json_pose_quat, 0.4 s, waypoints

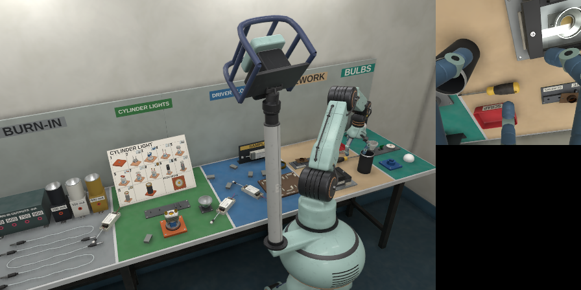R 328 -473 172, -1 1 -100, 67 75 0, 90, tips 0 -53 146, 46 26 146, -46 26 147. Base. Camera -864 642 1082, 83 -25 -49, -31 -95 -5
{"arm": {"position": [0.328, -0.473, 0.172], "rotation": [0.005, -0.356, -0.934, -0.002], "gripper": 0.090, "thumb": [0.000, -0.053, 0.146], "index": [0.046, 0.026, 0.146], "middle": [-0.046, 0.026, 0.147]}, "base": [0.000, 0.000, 0.000]}

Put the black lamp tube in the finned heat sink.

{"arm": {"position": [0.332, -0.589, 0.151], "rotation": [0.000, -0.203, -0.979, 0.002], "thumb": [0.000, -0.053, 0.147], "index": [0.046, 0.027, 0.146], "middle": [-0.046, 0.027, 0.147]}}
